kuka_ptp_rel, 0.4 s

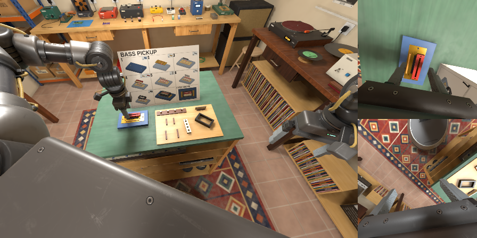R joints 116 39 -94 136 -84 22 -172, 390 -238 236, 0 0 -100, 0 100 0, 110. L joints 106 62 -121 117 -72 -1 83, 423 423 75, 0 0 -100, 87 49 0, 56. Torso joints 749. Base. Head 21 54. Camera 118 26 595, 55 21 -81, 35 -94 0

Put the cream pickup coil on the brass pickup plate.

R: PTP_REL {A1 0.04, A2 -0.05, A3 0.03, A4 0.06, A5 0.01, A6 0.04, A7 0.12}
L: PTP_REL {A1 -1.46, A2 -11.11, A3 2.91, A4 3.02, A5 0.74, A6 0.40, A7 14.91}
L: GRIP(98.1)
